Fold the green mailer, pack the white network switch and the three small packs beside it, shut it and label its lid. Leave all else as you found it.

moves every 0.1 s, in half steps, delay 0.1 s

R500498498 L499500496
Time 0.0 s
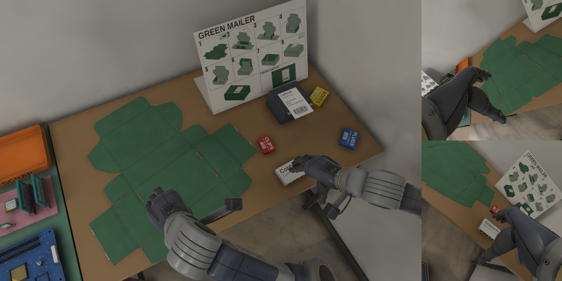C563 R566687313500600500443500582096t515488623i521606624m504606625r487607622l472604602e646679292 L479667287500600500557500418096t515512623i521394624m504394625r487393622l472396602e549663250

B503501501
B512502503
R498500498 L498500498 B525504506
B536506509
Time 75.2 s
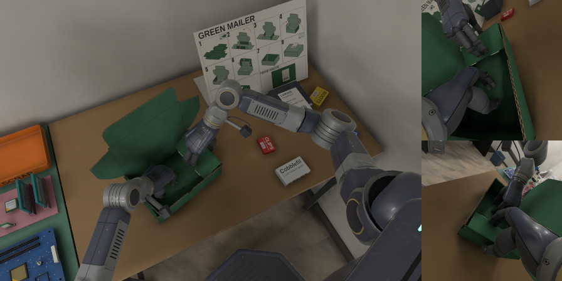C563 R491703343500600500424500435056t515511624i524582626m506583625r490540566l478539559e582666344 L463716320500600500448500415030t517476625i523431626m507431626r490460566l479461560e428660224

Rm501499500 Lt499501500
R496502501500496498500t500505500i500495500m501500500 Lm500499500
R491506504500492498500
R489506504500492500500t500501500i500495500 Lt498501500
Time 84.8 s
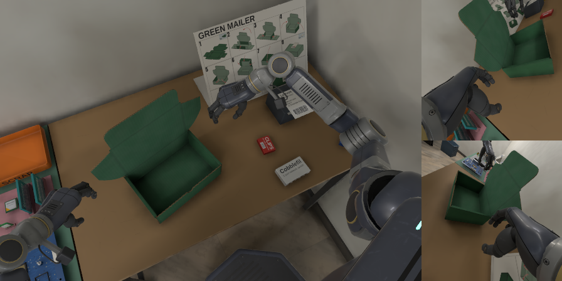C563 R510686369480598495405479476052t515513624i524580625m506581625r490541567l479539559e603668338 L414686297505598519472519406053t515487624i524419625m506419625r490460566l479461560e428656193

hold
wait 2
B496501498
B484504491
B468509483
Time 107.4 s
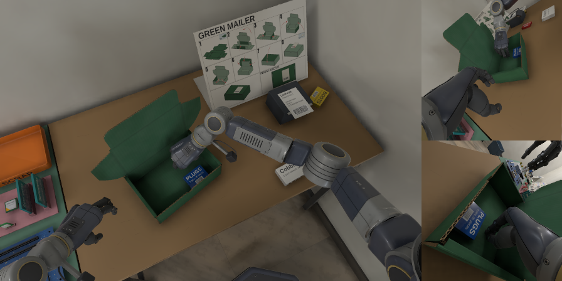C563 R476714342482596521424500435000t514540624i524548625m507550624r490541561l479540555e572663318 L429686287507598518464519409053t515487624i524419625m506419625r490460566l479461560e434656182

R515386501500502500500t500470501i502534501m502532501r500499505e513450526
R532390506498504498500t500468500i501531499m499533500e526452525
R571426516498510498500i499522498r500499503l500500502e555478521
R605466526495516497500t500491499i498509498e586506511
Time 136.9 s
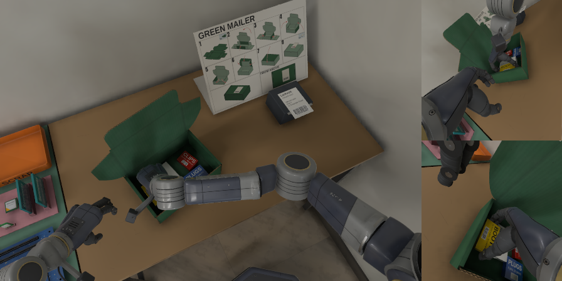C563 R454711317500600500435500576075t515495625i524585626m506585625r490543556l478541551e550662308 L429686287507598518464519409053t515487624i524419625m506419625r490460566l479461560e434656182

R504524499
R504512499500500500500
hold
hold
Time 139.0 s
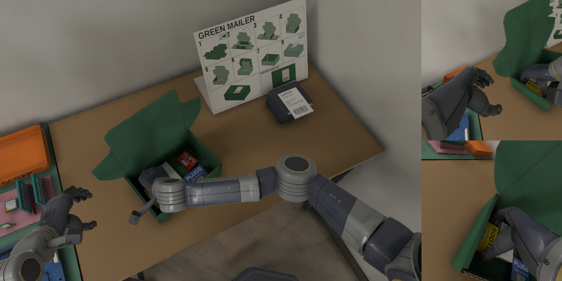C563 R455711317500600500435500576091t515490624i524596626m506596626r490541558l478540552e551662309 L419676294530591529549512414057t515489624i521417625m504418625r488417622l472417609e432646180

R536412525t500500501r500499504 L475498517521422465500t501486499i500508500m500502500e506516489
R527394513t500503501r500500503 L479500519526424468500t500497500i500502500m500501500e514552499
R527384501496504503500t500505501r500500502l500500502 L479502519529424472500t501488498i500507499m500506499e519574514
R539382500493512507500t500503501r500500502 L477504519532422477500t500506500i500497500m500501500
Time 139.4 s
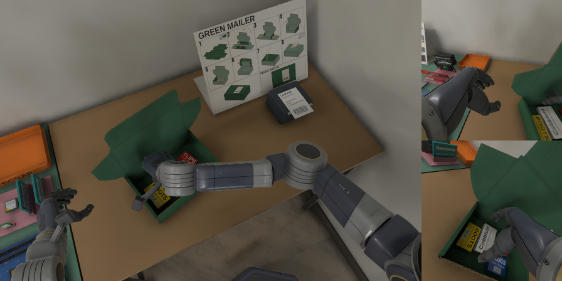C563 R461689320499600499436500577093t515492624i524600626m506600625r490540562l479539556e555654315 L413676299525575561590506457045t515481624i521423625m504420625r488419622l472417609e434655180

R563404518487522517500r500500502l500500502 L479504519535422483500
R589444545481532528500r500500502e586520531 L482502520538422488500
R602480571477542537500r500500502l501500502e613550522 L488502519533434493500
R601496588478548541500r500500502e617568503 L496500511518464498500
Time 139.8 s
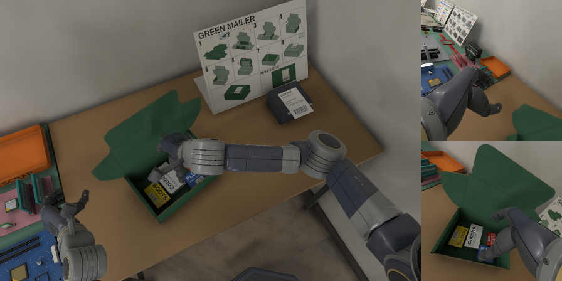C563 R477675329478597490455499589092t515493625i524600626m506600625r490540565l479539558e572658321 L407675304491555583600501510052t515487624i521420625m504420625r488419622l472417609e443674191

R595502597481548545500e609574484 L498500500506488499500
R583502599487548546500e596574470
R574502605491548547500e578568462
R567504611495546546500e559560457
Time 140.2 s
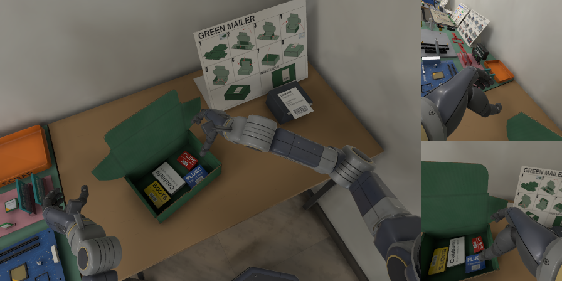C563 R494675351443582494490500599092t515493625i524600626m506600625r490540566l479539559e593673315 L407675304487553584599500515052t515487624i521420625m504420625r488419622l472417609e444676192

R558504615501544545500e536552458
R546506615504542542500e515540464
R531506612506538538500
R512502598506530529500
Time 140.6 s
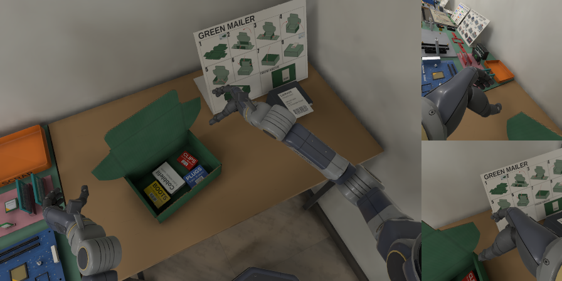C563 R503675377422560517521500598092t515493625i524600626m506600625r490540566l479539559e598682307 L407675305487553584599500515052t515487624i521420625m504420625r488419622l472417609e444676192

R498502572506520517500
R495500536504510507500
hold
hold
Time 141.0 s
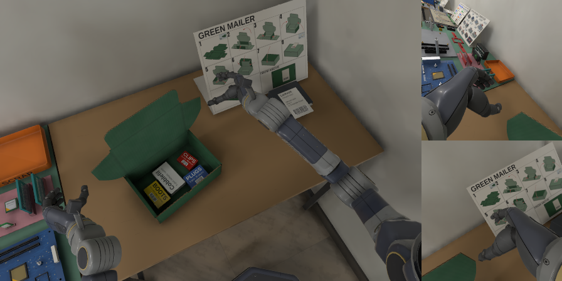C563 R503676388419553525530500595092t515493625i524600626m506600625r490540566l479539559e595682308 L407676305487553584599500515052t515487624i521420625m504420625r488419622l472417609e444676192

hold
hold
R496498499t500502500i500498500m500498500 L501500506
R490498500t500510500i500490500m500489500 L502498512
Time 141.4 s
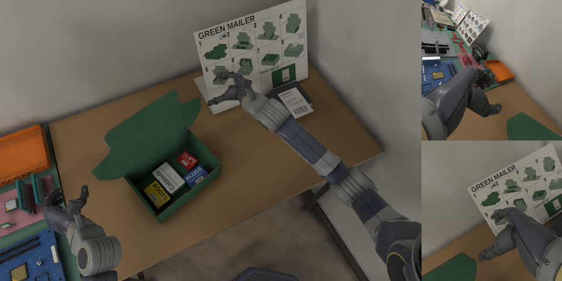C563 R502676387419553525530500595091t515494625i524599626m506600625r490540566l479539559e595682308 L407676305487553584599500515052t515487624i521420625m504420625r488419622l472417609e444676193

R487498498t500511500i500489500m500488500 L504498511
R489498498t500510500i500490500m500488500 L502498512
R489498498t500510500i500490500m500490500 L502498512
R489500498t500509500i500492500m500495500 L504498511
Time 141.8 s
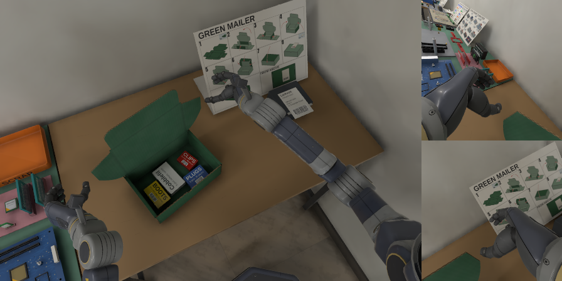C563 R499675388419553525530500595064t515507625i524586626m506585626r490540566l479539559e593681309 L407676308487553584599500515052t515487624i521420625m504420625r488419622l472417609e443675195

R489500498t500502500i500497500m500496500 L504498509
R489498498t500502500i500498500 L502498510
R487498498t500502500m500497500 L502498512
R488498500t501512499i500493499m500494499r500500498l500501498 L502498512
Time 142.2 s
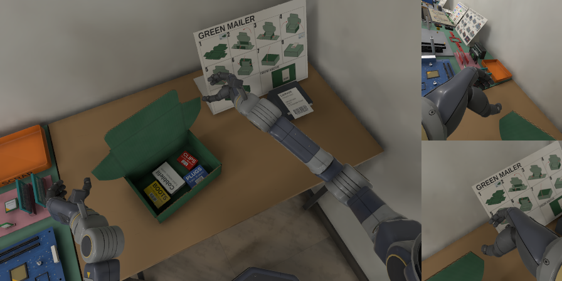C563 R497676387419553525530500596054t515512625i524581626m506581626r490540566l479539559e591681309 L407676311487553584599500515052t515487624i521420625m504420625r488419622l472417609e443675198

R490498500t500501500i500499500m500499500r500500499l500501500e493490507 L502498512
R489498496i500501500r500500501l500500501e495492507 L506498511
R490498490r500500501 L514498509
R492498481 L521498504e500498508
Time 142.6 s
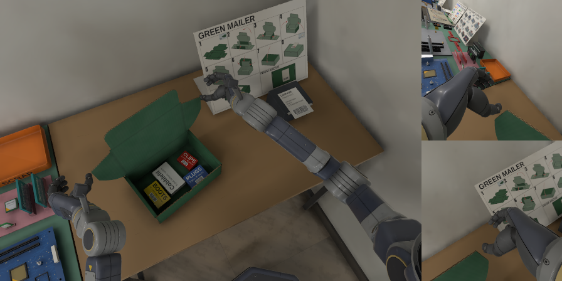C563 R494676387419553525530500595051t515514625i524580626m506579625r490540566l479539560e589680310 L409676314487553584599500515052t515487624i521420625m504420625r488419622l472417609e443674200

R503498473500504500500m500501500 L525498493500496500500e503502504
R514500469500506500500 L527498482500494500500e506508499
R513500465500504502500 L533500481500496500500e507512496
R511500465 L533500483e507510496
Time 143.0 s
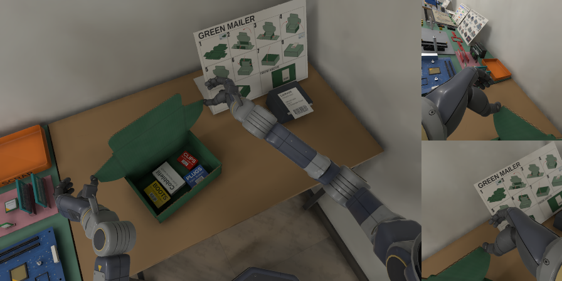C563 R496675382420553528533500594047t514518625i524580626m506580625r490540566l479539560e590683307 L414675311484553583598500518047t514482624i521420625m504420625r488419622l472417609e444676200

R507500464500500500500t501493500 L534500487t501507501e507510496
R502500461t501491500 L537500490t501509501e508510500
R498500458t502489500 L542500496t502512501e507508507
R494500458t502487500 L543500501t502514501e506506511
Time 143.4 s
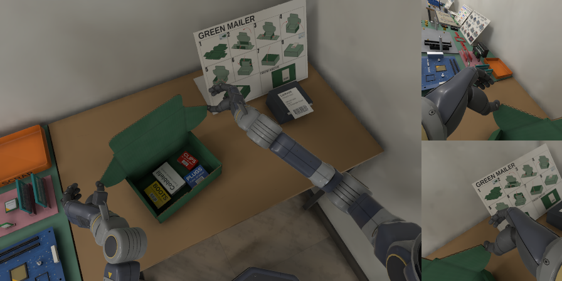C563 R498675375420553528533500594047t514519624i524580626m506580625r490540566l479539560e592686304 L420675308484553583598500519046t514480624i521420625m504420625r488419622l472417609e445678198

R492502463t502488500 L542502504t502514501e505506513
R489502464500498500500t501491500 L538502507500502500500
R478500464500486500500t501493500 L540500514500514500500t501507500
R468500464500470500500t501496500 L540500525500528500500t501504499
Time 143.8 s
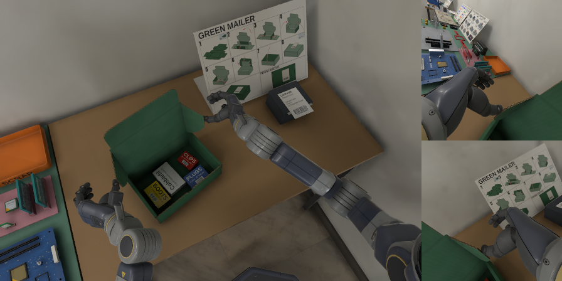C563 R495676367419553525529500596056t515509624i524580626m506580625r490540566l479539560e592688302 L428676309488553584599500514057t515491625i521420625m504420625r488419622l472417609e446679200

R464500475500452500500 L531500530500548500500t501502499e482480473
R464500485500440498500t501499500 L519500533498562500500t501501499e469460457
R468498492500436500500t500499500e518460537 L513498532500566500500t501501500e459442461
R468496492500436500500t501500500e493470528 L515498532502564500500t500501500e452422475
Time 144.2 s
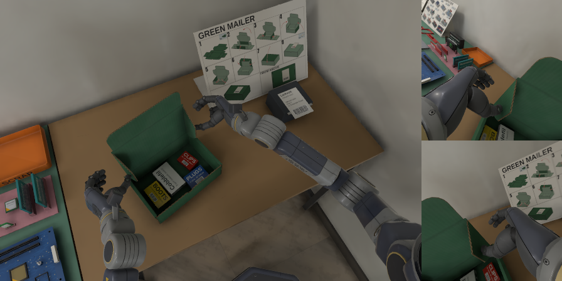C563 R487676362416554490488500599055t515510624i524580626m506580625r490540566l479539560e597682307 L434676317523554581596500473055t515490624i521420625m504420625r488419622l472417609e441672193

R470496492500446502500t501500500e479474527 L514498528502554500500t500501500
R469496490500456502500t501500500 L511496526500544500500t501500500
R473496487500462500500t501501500 L513496524500538500500t501499500e476438521
R472496481500464500500 L519496525500534500500e492474530
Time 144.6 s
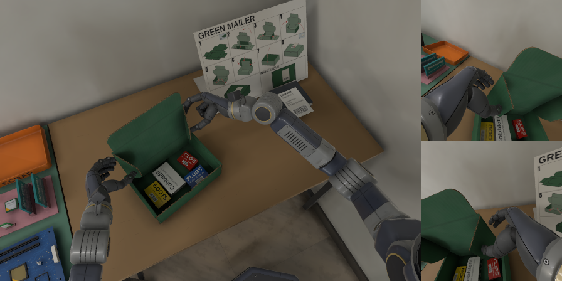C563 R481676360425554461454500589055t515511624i524580626m506580625r490540566l479539560e592676313 L438676323550553568581500441055t515489624i521420625m504420625r488419622l472417609e433655193

R468498472500464502500 L532496528500534500500t501499501e500498541
R471498469500472502500t501501501 L534496526502528500500t501498501e504508538
R484500481500486500500t501502501 L521498512502514500500
Lt501498500
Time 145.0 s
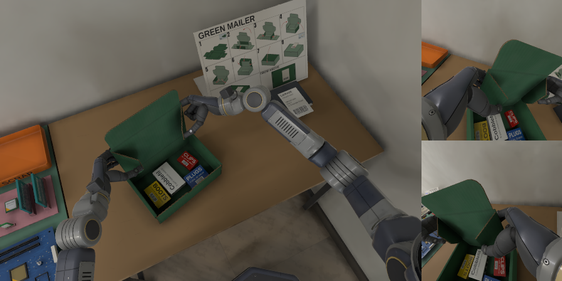C563 R475676354434553447437500578054t515512625i524580626m506580625r490540566l479539560e586673315 L444676327562553558568500426053t515488625i521420625m504420625r488419622l472417609e433655199

R504498497 L504498497t501498500
Rt500502500 L504498499500500500500
hold
hold
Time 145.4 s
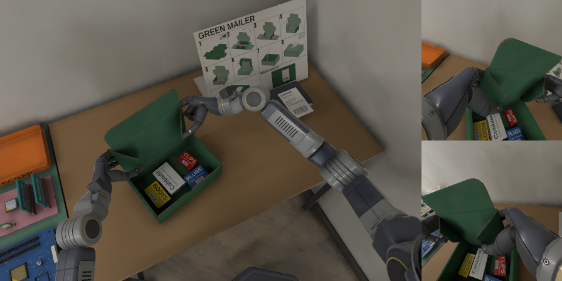C563 R475676354434553447437500578053t515513625i524580626m506580625r490540566l479539560e586673315 L444676327563553557568500426052t515487625i521420625m504420625r488419622l472417609e433655199

hold
Lt501499499
hold
Rt500502499
hold
Rt500501499
hold
Ri500496500m500496500 Lt500500501i500503500m500503500r500504500l500504500
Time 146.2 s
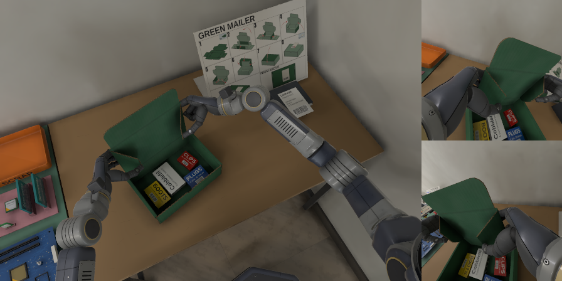C563 R475676354434553447437500578052t515513624i524580626m506580625r490540566l479539560e586673315 L444676327563553557568500426052t515486624i521419625m504419625r488419622l472417609e433655199

R502498500t500500501i500488500m500488500 L500498500i500512500m500512500r500512500l500512500
R500498502i500488500m500488500 L498498502m500501500r500512500l500513500
R498498502t501509500i500499499m500499499l500500499 L498498502i500502500m500500499r500501499l500504500
R498498502t503530494i499497498m500496497r500500498l500500498 L498498502t502480497i500500499m500501499r500499499
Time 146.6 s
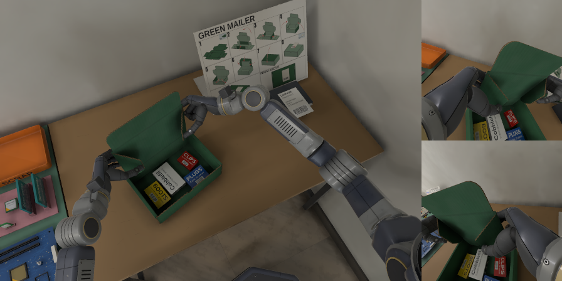C563 R475676355434553447437500578044t515512625i524571626m506572626r490540566l479539560e585672316 L443676328563553557568500426048t515489625i521429626m504423625r488428622l472428609e433655200

R498498502t505545486i498489496m500489494r500500497l501500497 L498498502t503464492i500511497m500508498r500501499
R498498502t504540485i498481495m500482493r500500497 L498500502t504455484i500522493m500512497r500506499l500501500
R498498502t502525489i498479493m499480492r500500497l501501497 L496500503t503470488i500522493
R501498504t500513495i499481494m499482494r500500497 L496498501t502479491i499525491m500513498r500505499l500503500
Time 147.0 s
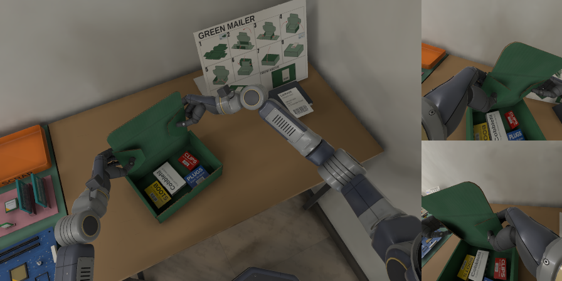C563 R474676355434553447437500578003t517546617i522563623m506563622r490540563l479539557e584672316 L443676329563553557568500426003t517454617i521437623m504434622r488431621l472427609e433655201

R501496504t499507498i499485496m499486496r500500497l500500498 L496496501t501487495m500510499r500504500
R501498504500502500500t498502501i499492499m500492499r500500497l500500498 L496496501t501484493i499525490m500510498l500503500
Rt498498501i499495499m501496499l500500498 L496498503i499524490m501510497r500503500
Rt497492503i500500501m501500500r500501497l500501498 L496500503t501488496i501521492m501508498l500502500
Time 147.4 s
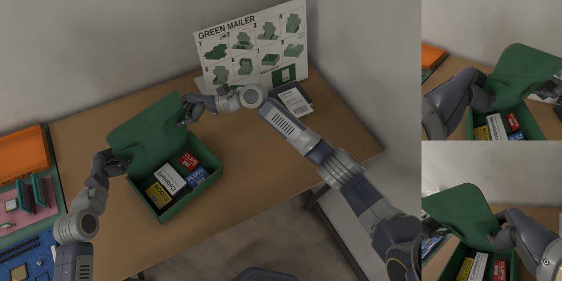C563 R474675356433553447438500578004t516541620i523560624m506560623r490540559l479540554e584671316 L442675329562553557568500426002t515457619i517441623m504440623r488435621l472430609e433655202

Rt497491503i501502501m500502501l500501498 L496502503r500502500l500502500
Rt498494503i501499501m500499501 L499500504i499516493r500502500
Rt500498501m500499501r500502499l500501499 L503498504t499487495i495510496m500503498l500502500
Rt502502500i500499500r500501501l500500501 Lt498493498i496507498m500502499
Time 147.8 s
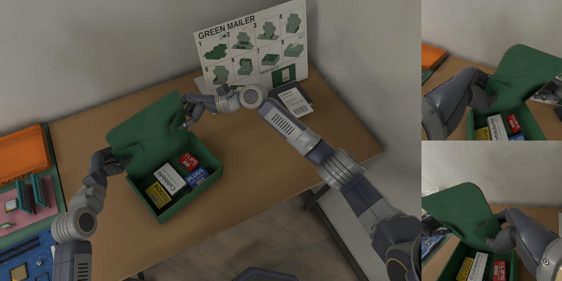C563 R474676357434553447438500578015t513532624i524561625m506561625r490541557l478541552e584671316 L441675330563553558568500426002t516459621i521443624m504442623r488438620l472432609e433656203

Rr500501502l500500502 Lt499497499i500506498m500501499
Rt502501500r500500503l501499503 Lt499499500i500509496l501501500
Rm500499500r500499503 Lt499498500i500509497m500503499l500501500
Rt501500500r500499503l501499502 L501502496t500498500i500503500m500501500
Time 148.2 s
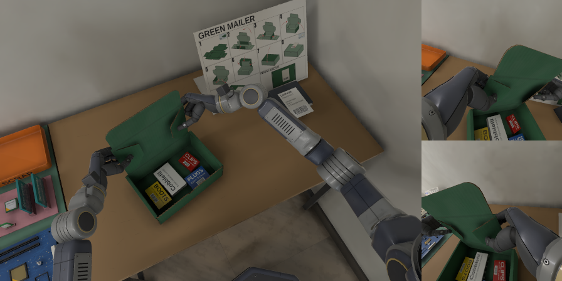C563 R474676357434553447438500578015t514532624i524561625m506561625r490542560l479540554e584671316 L441675330562553558568500426004t515462622i521444624m504442623r488438620l473434609e434656203

Rl500499502 L500500490t501498499i500498501m500499501r500499500l500499500
Rt501500500r500500502l500499502 L498500488t501500499i499496500m500497500r500498500l500497500
Rl500500502 L496500489t500502499i499496500m500496500r500496500l500495500
Rr500500502 L492498483t499502500i500496500m500495500r500495500l500495500
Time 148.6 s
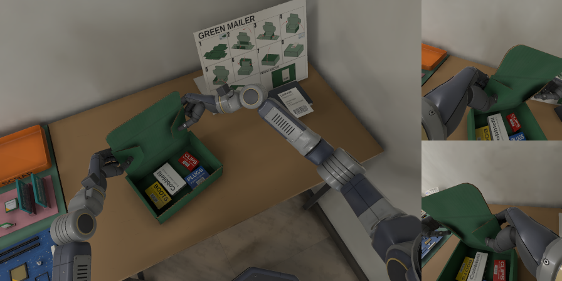C563 R474676356434553447438500578016t514531624i524561625m506561625r491541563l479539557e584671316 L440676329563553557568500426011t516465622i521439625m504439624r488436620l472431609e434656201

Ri500500501 L487498478t499513501i500486500m500487501r500488501l500489500
Rl500500501 L485498475t499523502i500478500m500485501r500486501l500486500
L485498475t500525501i500482500m500486501l500492500
Ri500499499 L485498475t500516500i500493500r500494500l500497500
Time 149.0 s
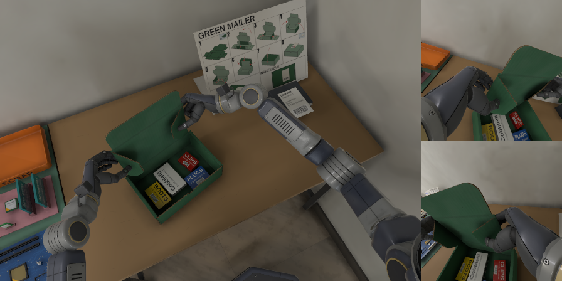C563 R474676357434553447438500578016t514531624i524562626m506562625r490541564l479539558e584671316 L436676324562553558568500427049t515485624i521419625m504423625r488422621l472417609e434658197

L485498475500502500500t500503500e501502485
L478498470t500496500
L470498465
L466498462
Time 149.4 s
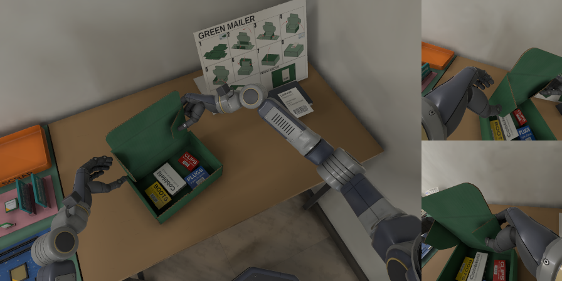C563 R474676356434553447438500578016t514531624i524562625m506562625r490541564l479539558e584671316 L431676318563553557567500426053t515488624i521419625m504420625r488419621l472417609e434659192

Rr500499501 L468494464501500504500
L487468474499508525500e491474486
L512432487498518549500e477438497
L525414495497522564500e476424501
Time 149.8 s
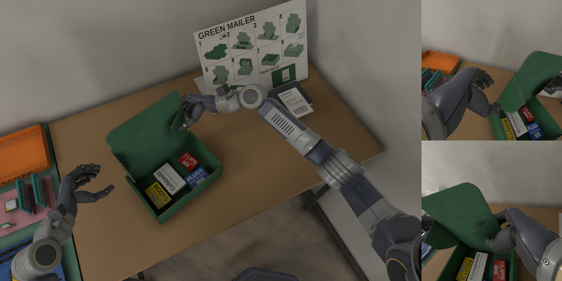C563 R474676356434553447438500578016t514531624i524562625m506562625r491540565l479539558e584671316 L428669312555564553561512422052t515487624i521419625m504420625r488419621l472417609e433654189

L526414497497522566500e480420502
L525416495497522566500e485420505
L525416495497522566500e489422508
L527416494499522566500e494424509
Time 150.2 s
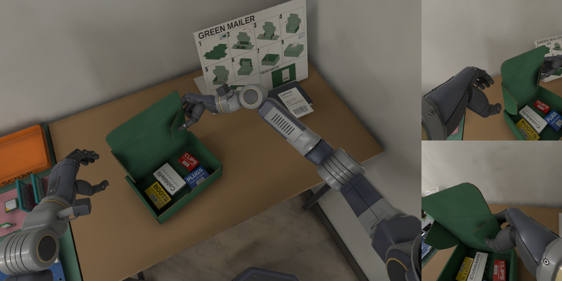C563 R474676356434553447438500578016t514530624i524562625m506562625r491540565l479539558e584671316 L431652311525586545536535413052t515487624i521419625m504420625r488419621l472417609e429636189

L528420498499520564500e498428513
L529430521507502554500e502430520
L530442547518482539500e504442538
L531458563528472525500e504470558
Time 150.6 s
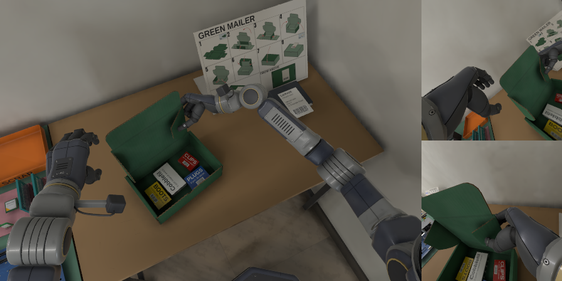C563 R474676356434553447438500578016t514530624i524562625m506562625r491540565l479539558e584671316 L436637316490587548518549415052t515487624i521419625m504420625r488419621l472418609e429621193

L528466570531470514500e503500575
L527472570533468510500e507530596
L530474580537464511500e518552621
L539478592541462512500e535564640
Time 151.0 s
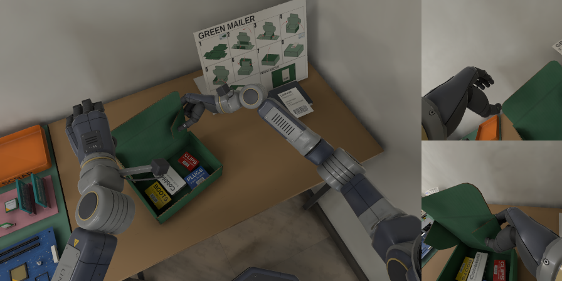C563 R474676356434553447438500578017t514530624i524562625m506562625r491540565l479539558e584671316 L441629332469572562530570435052t515487624i521419625m504420625r488419621l472418609e431625213

Re496494501 L553494599543472512500e553566638
L565516601541484510500e564566622
L548522568528494507500e549548578
Rt500501500 L521512524
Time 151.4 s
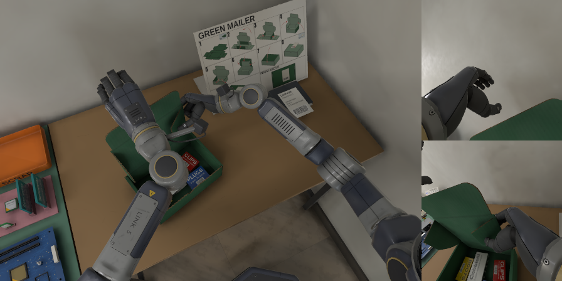C563 R474676357434553447438500578017t515530624i524562625m506562625r491540565l479539558e584671316 L452630353456550574532586461052t515487624i521419625m504420625r488419621l472418609e442637237

hold
hold
hold
hold
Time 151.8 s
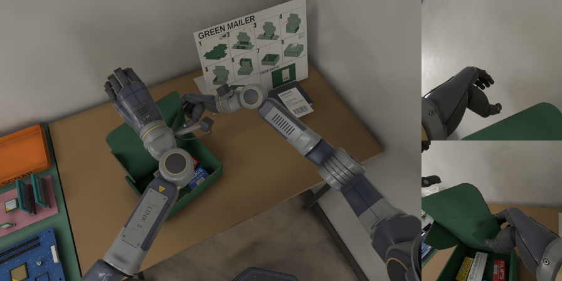C563 R474676357434553447438500578017t514530624i524562625m506562625r491540565l479539558e584671316 L452630353455550575532587462052t515487624i521419625m504420625r488419621l472418609e443638237

hold
L500502498
hold
hold
